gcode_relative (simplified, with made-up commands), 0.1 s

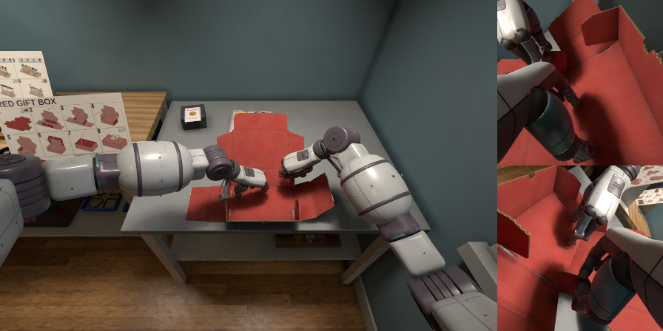R 663 -167 66, 28 -1 -96, 0 100 -1, 0, tips 24 46 133, 28 65 136, 9 56 79. L 613 -12 23, 17 4 -98, -26 97 -1, 47, tips 22 -11 153, 22 -102 155, 9 -54 92. Base. Head 0 48. Camera 101 0 748, 67 0 -74, 0 -100 0

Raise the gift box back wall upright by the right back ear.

T1 G91 G1 X-7.8 Y1.0 Z-2.7 A0.3 B-1.6 C-0.4 S0.0
T2 G91 G1 X-0.5 Y0.1 Z0.1 A0.4 B-1.0 C0.4 S46.1
